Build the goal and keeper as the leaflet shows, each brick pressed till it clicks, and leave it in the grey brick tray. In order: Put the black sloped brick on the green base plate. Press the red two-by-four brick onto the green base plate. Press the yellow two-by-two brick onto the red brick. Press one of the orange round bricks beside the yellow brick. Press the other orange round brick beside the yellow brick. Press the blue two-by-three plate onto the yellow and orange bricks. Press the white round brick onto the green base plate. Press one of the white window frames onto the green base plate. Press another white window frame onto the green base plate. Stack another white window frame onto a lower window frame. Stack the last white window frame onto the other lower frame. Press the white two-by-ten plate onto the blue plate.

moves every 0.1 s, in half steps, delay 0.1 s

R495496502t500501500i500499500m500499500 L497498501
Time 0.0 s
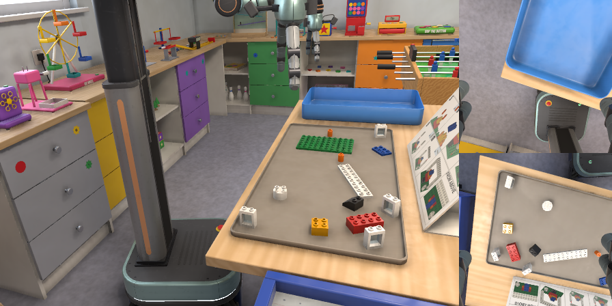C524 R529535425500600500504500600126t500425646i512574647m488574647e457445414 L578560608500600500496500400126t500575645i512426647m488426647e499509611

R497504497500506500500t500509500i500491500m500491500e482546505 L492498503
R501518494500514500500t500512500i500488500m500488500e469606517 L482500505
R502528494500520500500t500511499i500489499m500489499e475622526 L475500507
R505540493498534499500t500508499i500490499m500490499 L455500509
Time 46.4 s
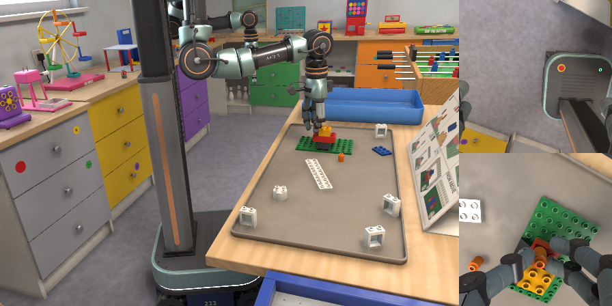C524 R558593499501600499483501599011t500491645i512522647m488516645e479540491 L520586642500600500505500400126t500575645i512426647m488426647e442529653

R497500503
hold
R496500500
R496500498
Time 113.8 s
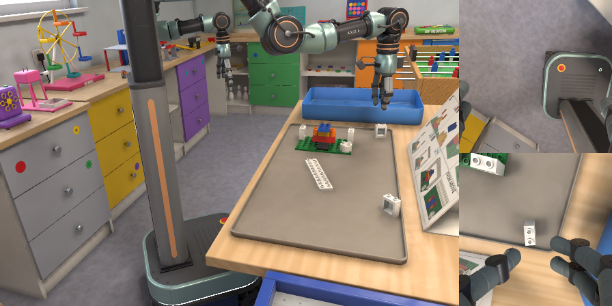C524 R612584516501600500508500600029t500477645i512523646m488522647e534529499 L491586641500600500530500405126t500575645i512426647m488426647e412529632

hold
hold
hold
hold
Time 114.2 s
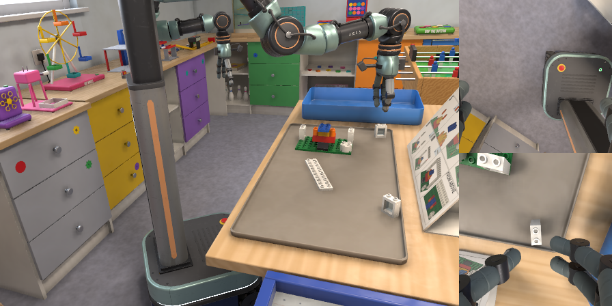C524 R612584516501600500508500600029t500477645i512523646m488522647e534529499 L492586641500600500530500405126t500575645i512426647m488426647e412529632

hold
hold
hold
R500520500
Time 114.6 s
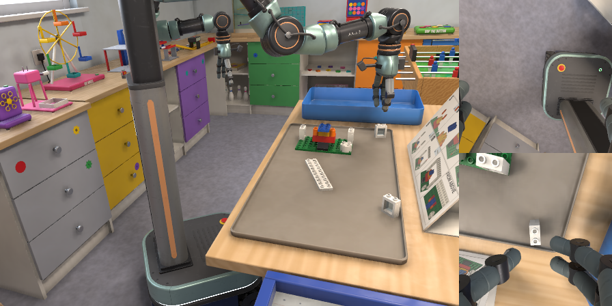C524 R612584516501600500508500600029t500477645i512523646m488522647e534529499 L491586641500600500530500405126t500575645i512426647m488426647e412529632

R500542500
R499556497499500502500
R501556498
R501550498
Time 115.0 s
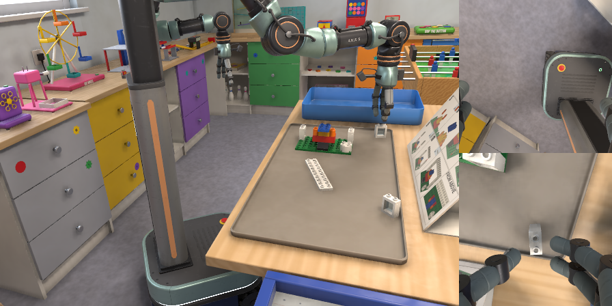C524 R613595515500600500508500600029t500477645i512523646m488522647e535528501 L491586641500600500530500405126t500575645i512426647m488426647e412529632

R498536499
R498518499
R497506501
hold
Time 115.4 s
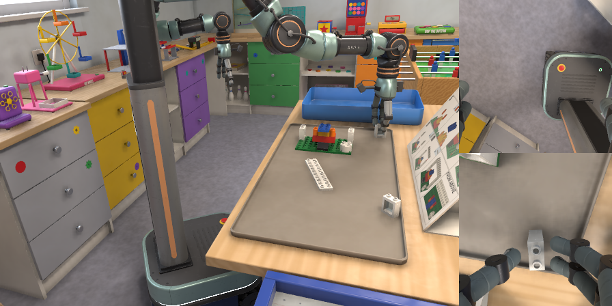C524 R613600516500600500508500600029t500477645i512523646m488522647e536528502 L491586641500600500530500405126t500575645i512426647m488426647e412529632

hold
Rt500503500i500496500m500495500
Rt500504500
Rt500504500i500496500m500495500
Rt500504500i500496500m500495500
